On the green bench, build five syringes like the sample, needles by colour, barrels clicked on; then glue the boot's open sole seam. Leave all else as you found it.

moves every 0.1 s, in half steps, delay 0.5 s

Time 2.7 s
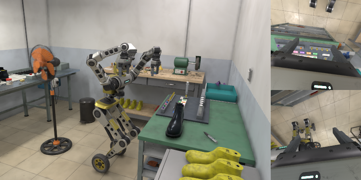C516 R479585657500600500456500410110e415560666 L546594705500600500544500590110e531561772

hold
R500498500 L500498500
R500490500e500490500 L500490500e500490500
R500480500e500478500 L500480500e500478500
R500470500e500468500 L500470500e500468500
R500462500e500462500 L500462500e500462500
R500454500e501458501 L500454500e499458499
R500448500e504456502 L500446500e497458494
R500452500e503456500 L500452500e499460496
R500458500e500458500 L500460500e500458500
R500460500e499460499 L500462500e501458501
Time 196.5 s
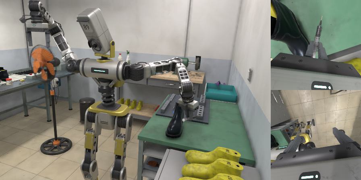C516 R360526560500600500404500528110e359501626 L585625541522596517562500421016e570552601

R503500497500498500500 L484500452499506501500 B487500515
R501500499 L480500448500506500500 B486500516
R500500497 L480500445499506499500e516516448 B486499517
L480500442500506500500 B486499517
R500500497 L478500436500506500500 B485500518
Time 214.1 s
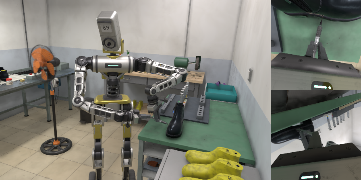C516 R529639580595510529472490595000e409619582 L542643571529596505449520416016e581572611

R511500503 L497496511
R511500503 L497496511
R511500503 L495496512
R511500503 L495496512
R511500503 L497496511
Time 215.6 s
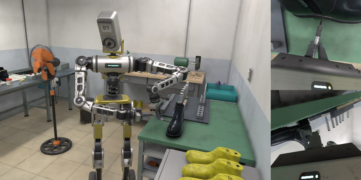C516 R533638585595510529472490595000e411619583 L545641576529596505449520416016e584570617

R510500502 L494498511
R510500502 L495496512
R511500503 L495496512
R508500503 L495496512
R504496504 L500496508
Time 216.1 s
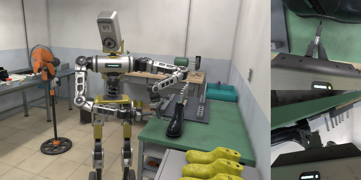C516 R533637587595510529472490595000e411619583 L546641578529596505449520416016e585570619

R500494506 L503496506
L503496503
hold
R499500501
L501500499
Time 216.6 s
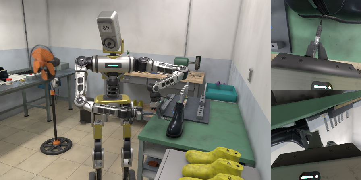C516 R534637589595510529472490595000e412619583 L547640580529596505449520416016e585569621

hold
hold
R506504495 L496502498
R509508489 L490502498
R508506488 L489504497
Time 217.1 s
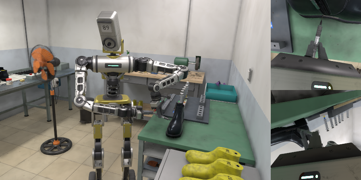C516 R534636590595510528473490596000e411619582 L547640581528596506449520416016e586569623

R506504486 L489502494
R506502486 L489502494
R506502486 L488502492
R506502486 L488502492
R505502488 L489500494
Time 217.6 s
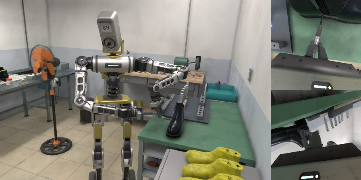C516 R534637590595510529472490595000e412619583 L547640581529596506450520416016e586569622

R505502488 L488500495
R505502488 L488502492
R506502486 L488502492
R505502488 L488500495
R506502489 L488500495
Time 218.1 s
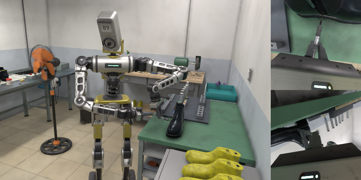C516 R534638587595510529472490595000e411619583 L546641579529595506450520416016e585570620

R505502488 L488502495
R505502488 L488502495
R505502488 L488502495
R505502488 L488500495
R505502488 L486500496
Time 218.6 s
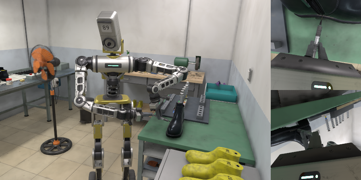C516 R533638586595510529472490595000e411619583 L546641577529595506450520416016e584571618

R505502488 L488500495
R505502488 L486502494
R505502488 L486502494
R503502489 L486500494
R503502489 L485500495
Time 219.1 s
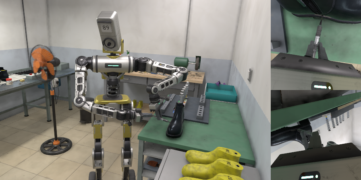C516 R532638584595510529472490595000e411619583 L545641575529595506450521416016e583571616

R505502488 L485500495e496496490
R505502488 L488500495e496494490
R505502488 L488500495
R505502488 L486502494
R505502488 L486502494
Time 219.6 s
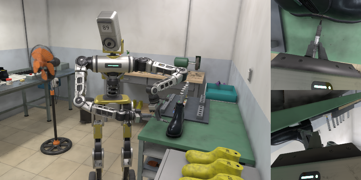C516 R531639582595510529472490595000e410619583 L544642574529595506450521416016e583572614

R505502488 L486500494
R505502488 L485500495
R502502487 L485500495
R502502487 L486500494
R499498493 L492500494
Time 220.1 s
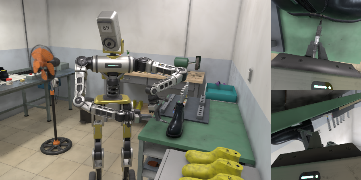C516 R531639581595510529472490595000e410619582 L543642572529595506450521416016e582571612

R497496497 L497500494
R497496500
hold
R500500500
hold
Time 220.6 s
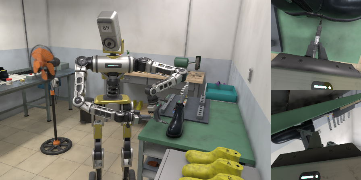C516 R530640579595510529472490595000e410619582 L542643570529595506450520416016e581571610

hold
R503498506 L503498503
R505498509 L505498509
R507498510 L508498512
R507498510 L507498510
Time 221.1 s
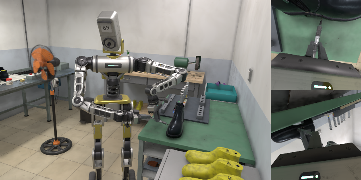C516 R529639578595510528473490596000e408619582 L542643570528596506449520416016e581571610

L505498506
R504500502
R507504499 L500500503
R513504499 L495500507
R514504501 L498498510
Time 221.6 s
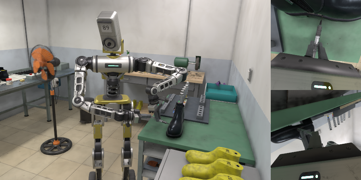C516 R530639580595510528473490596000e409619582 L543642571528596506449520416016e582571612

R513500502 L498496510
R507498505 L502496509
R501496504 L505496506
R501496507 L505496509
R502496511 L505496512
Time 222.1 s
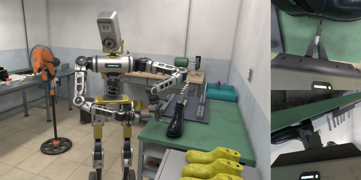C516 R531639581595510529472490595000e410619582 L543642572529596505448520417016e582571613

R505496514 L506498513
R506496513 L506498513
L505498509
R504500502
R508504500 L497500503
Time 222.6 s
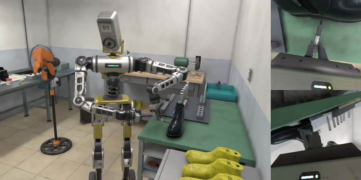C516 R532638583595510528473490596000e410619582 L545641574528596506449520416016e583570615

R513504502 L494500508
R512502505 L494498514
R512500508 L495496515
R514498509 L493496517
R512498511 L496496517
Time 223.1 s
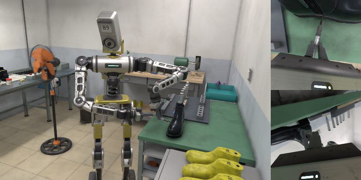C516 R533637585595510528473490596000e411619582 L546641576528596506449520416016e584570618

R507496510 L499496511
R501494507 L503496506
R500494506 L503496503
R500498503
hold
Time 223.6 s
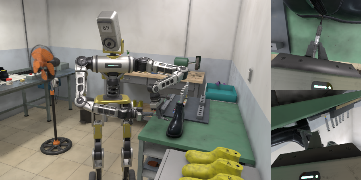C516 R535637588595510529472490595000e412619583 L547641579529595505449520416016e585570620

hold
hold
R494500503 L499500501
R488498505 L496500501
R477494510 L490496504
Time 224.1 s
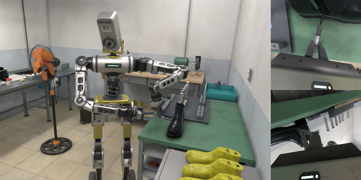C516 R535636589595510528473490596000e412619582 L548640580528596506449520416016e586569622

R467490514 L487492504500498500500
R461490505 L486488494499494499500
R458490492500500500540 L484484479497488500500
R439480483500500500540 L479472462497478500500
R416466476500500500540 L473462446496470498500
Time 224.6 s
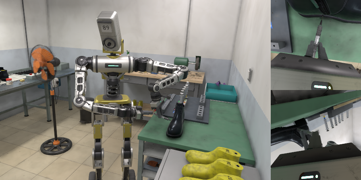C516 R533636590595510528473490596000e410619582 L547640581528596506449520416016e586569622

R407454471500500500540e406460479 L477456435495466497500e475488439
R407446471500500500540e409456485 L491458430493464495500
R409444474500498500534e411456497 L514464429492464497500
R415448474e417460507 L531474429493464498500
R434460481500500497500e439470509 L549484437493464498500
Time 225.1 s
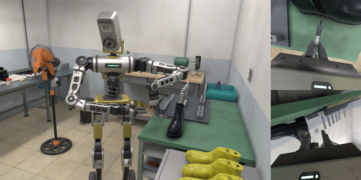C516 R519632589595510528473490596046e398617580 L542635575527596507460518410016e584569616

R460474488e460480509 L563492444493464495500
R482488495e483492505 L569496449492464497500
Re494498503 L571498450492464497500
L571500450493464495500
R500500500 L569498451493464495500
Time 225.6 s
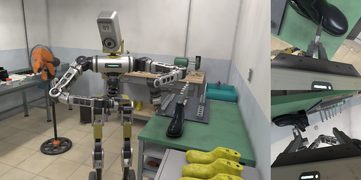C516 R495618582595511528473490596110e374605577 L544625556527596511493514401016e578566604

L572500454492464497500
L573500461492464497500
L575502484495464497500
L570502507495468497500
L554502521495476497500
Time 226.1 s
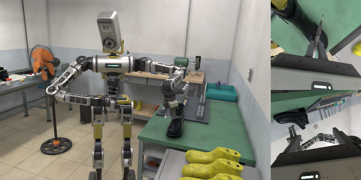C516 R491616581596510528473490596110e368602578 L563624542525596515527507404016e576566602

L531500520496484498500
L514500512499492499500
hold
hold
hold
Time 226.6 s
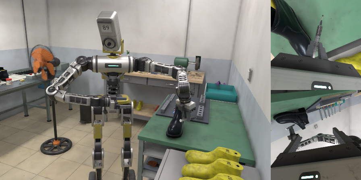C516 R491616581596510528473490596110e368602579 L582625538522596517556501417016e575566600

L500500503
L501500507500498500500 B501500499
R499500499 L501500507 B502500497
R497500497 L500500508 B504500496
L501500513 B505500494
R496500498500502500500 L506500519 B506500493
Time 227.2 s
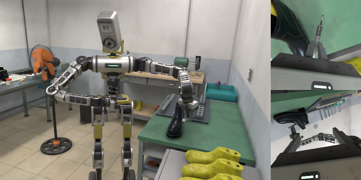C516 R491616581596510528473490596110e368602579 L585625540522596517561500420016e577566603

L507500523500498500500 B507500492
R497500500 L508500527500496500500 B508500491
R499500499 L510500532501496501500 B509500489
R497500497500502500500 L511500536501496501500 B510500488
R496500498 L512500540500496500500 B510500487
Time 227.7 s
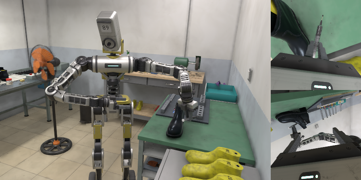C516 R490616578596510526475490596110e367602578 L584625539523596516560500420016e578566602

R497500500 L515500543500496500500 B511500486
R497500500 L516500548500496500500 B513500485
L519500551500494500500 B514500484
R499500499501502501500 L518500553500494500500 B514499483
R497500500 L520500558501494501500 B514499482
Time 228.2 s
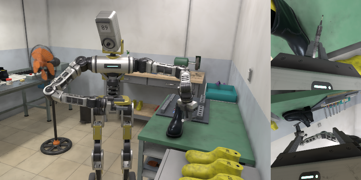C516 R487616572597510521480490598110e364602578 L583625538522596517560500420016e581566600

L521500559501492501500 B515500482
L524500562500492500500 B516500481
L525500564500492500500 B516500481
L523500565500492500500 B517500480
L525500566501492499500 B517500480
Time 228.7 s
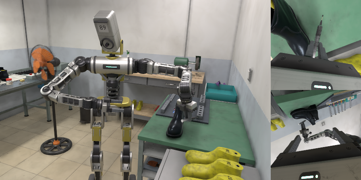C516 R482616563598510514487490599110e360602577 L582625537523596516558500419016e585565599

R499500499500502500500 L526500568503494500500 B517499480
L527500569501492501500 B517499480
L526500571500492500500 B517500479
L527500569500492500500e503490570 B517500479
L529500568500492500500e500498572 B517500479
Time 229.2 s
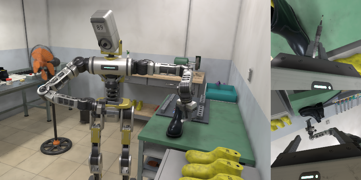C516 R477616553599510507494490599110e356602576 L582625536522596516559499419016e587563597

L526500568500492500500e496492571 B517499480
L526500568500492500500e494488565 B516499481
L526500568501492499500e492490566 B516500481
L526500565500492500500 B516500481
R503500500 L526500562501492501500 B515500482
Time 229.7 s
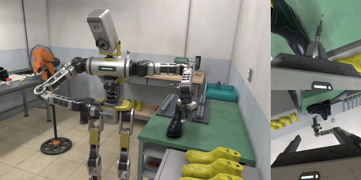C516 R470616542599510498503490599110e351602575 L582625536522596516558500419016e586559597

R501500499500498500500 L524500562501492501500 B514500483
R501500501 L522500561500494500500 B514500483
L521500556500494500500 B513500484
R501500501 L520500552501494499500e485496549 B512500485
R503500500 L520500552500492500500 B511500486
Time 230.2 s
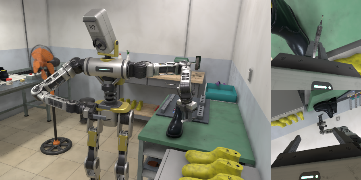C516 R463616533599510491510490599110e347602574 L583625536522596516558500419016e582557597

L519500548500494500500 B511499487
R503500500500498500500 L517500543500494500500 B510499489
L515498540500494500500 B509500490
R504500502 L515500535500496500500 B507500491
R506500500 L514500530500496500500 B506500492
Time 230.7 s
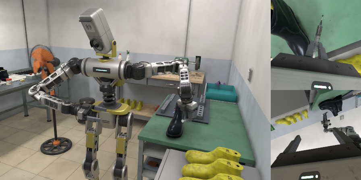C516 R457616526598510486515490598110e344602574 L583625537523596516558500419016e576554598

R504500499500498500500 L511500528 B505500494
R503500500 L509500522500496500500e490502519 B505500495
R503500500 L508500517e492504518 B503500496
R503500500 L506500513 B502500498
R503498500499498499500 L504500510500498500500
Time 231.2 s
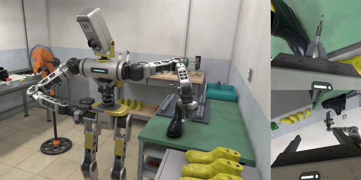C516 R453616521598510483518490598110e341602573 L584625538522596516559500419016e570551598

R503500500 L503500506
L501500504
hold
hold
hold
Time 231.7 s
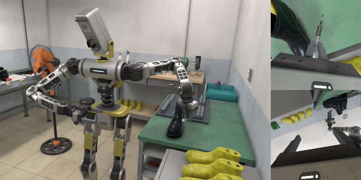C516 R452616519598510483518490598110e341602572 L584625540522596516560500420016e567551599

L493500504500494500500
L491500508500488500500
L507508505501478499500
L526518499503470500500
L536524492503466500500
L540524491501464499500
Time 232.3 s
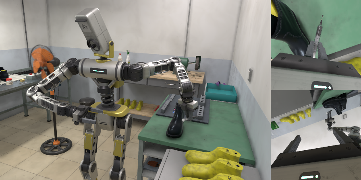C516 R453616519598510483518490598110e341603572 L585625541522596517560500420016e566551600

L540522491501464499500e516518467
L540522491501464499500e514520468
L540522491503464497500e515518463
L540520491503464497500e513516464
L540520491501464499500
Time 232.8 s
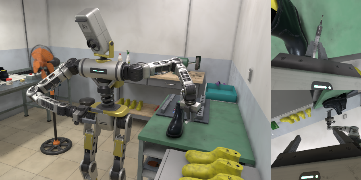C516 R453616519598510483518490598110e341603572 L588628541518596523576501435016e568552596

L540522488501464499500
L540524488501464499500
L539522489501464499500
L540522491501466499500
L539522489501466499500
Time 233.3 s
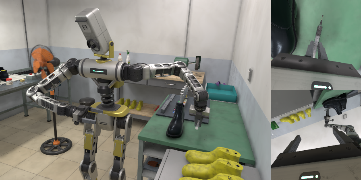C516 R453616519598510483518490598110e341603571 L599634538510595530594501465016e573557586

L540522488501464499500e504524445
L539524489501464499500e502524442
L526532493501474499500e500522449
L513538496501484499500
L506532497
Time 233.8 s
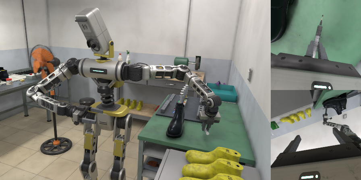C516 R453616519598510483518490598110e341603572 L610640535500594533600501499016e575561574

L503520500
L501510501
hold
hold
hold
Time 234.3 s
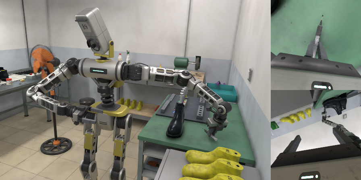C516 R453616519598510483518490598110e341603572 L618648533491594533597500525016e575567560

L500500500500500500518
hold
hold
hold
L500494500
L500482500
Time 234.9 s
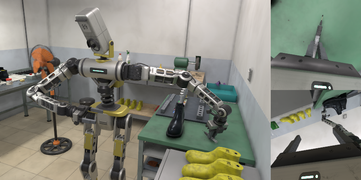C516 R453616519598510483518490598110e341603572 L618651533491594533597500526016e575568558

L499460501
L499436501
L499420501
L500414500e500480533
L500426500
L500450500
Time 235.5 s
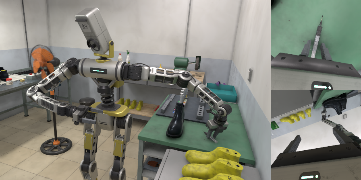C516 R453616519598510483518490598110e341603572 L618649533491594533597500526034e575567559

L500472500
hold
hold
hold
L500500500
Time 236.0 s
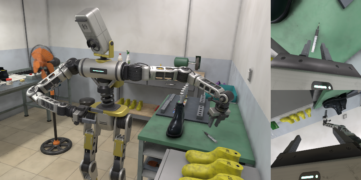C516 R453616519598509483518490598110e341603572 L618630533491594533597500526034e576561567

hold
hold
hold
hold
hold
